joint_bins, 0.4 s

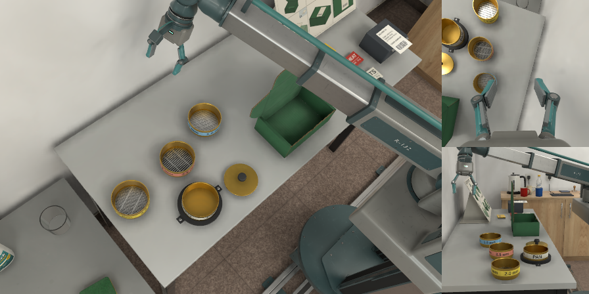R joints -22 104 138 204 20 -95 98, 771 380 270, 1 37 -93, 95 27 12, 72. Torso joints 595. Camera 230 783 1135, 26 -36 -89, -67 -74 10

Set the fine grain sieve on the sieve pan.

122 122 109 108 109 146 183 161 128
